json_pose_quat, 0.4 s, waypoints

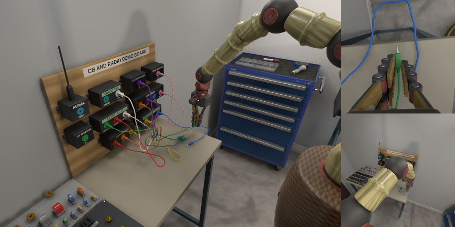R 689 -126 79, 5 2 -100, -100 -5 -5, 10. Camera 159 736 743, 55 -66 -52, -77 -64 1
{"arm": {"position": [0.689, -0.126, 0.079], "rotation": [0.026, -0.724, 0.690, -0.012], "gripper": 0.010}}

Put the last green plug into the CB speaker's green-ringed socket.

{"arm": {"position": [0.589, -0.054, 0.179], "rotation": [0.022, -0.724, 0.690, -0.008], "gripper": 0.000}}
